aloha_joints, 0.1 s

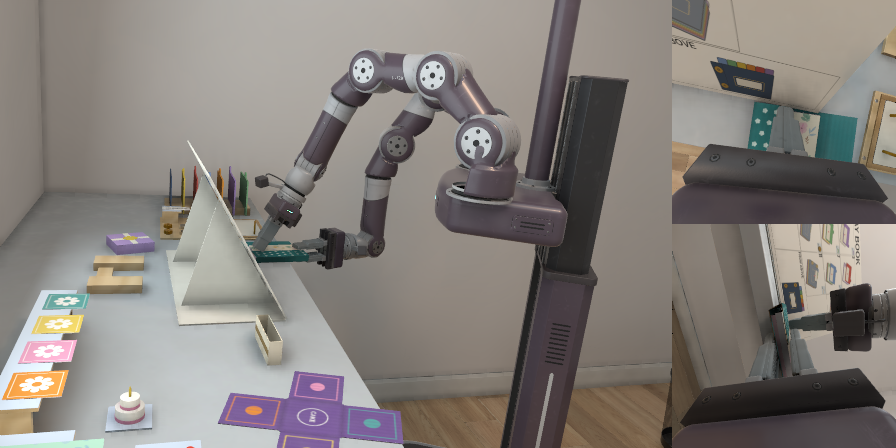R joints -11 61 75 42 -37 -89 90, 467 28 829, 66 75 -1, 0 1 100, 21. L joints -22 44 35 75 -72 25 -58, 545 91 853, 41 27 -87, 56 -83 0, 0. Torso joints 742. Base. Camera 79 1408 1278, 21 -95 -25, -97 -24 9
[-0.382, 0.767, 0.608, 1.312, -1.255, 0.437, -1.011, 0.00, -0.191, 1.069, 1.317, 0.738, -0.654, -1.549, 1.574, 0.22, 0.742, 0.000, 0.000, 0.000]

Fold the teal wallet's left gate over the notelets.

[-0.381, 0.770, 0.615, 1.306, -1.261, 0.437, -0.999, 0.00, -0.186, 1.071, 1.315, 0.737, -0.658, -1.546, 1.575, 0.32, 0.742, 0.000, 0.000, 0.000]
